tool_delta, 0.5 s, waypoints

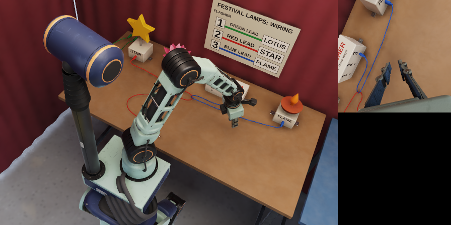R 368 1178 908, 24 95 20, 27 14 -95, 27. Base. Camera 1273, 5 78 62, 100 -7 0

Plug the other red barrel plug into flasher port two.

R334457466481503563500 B500500500
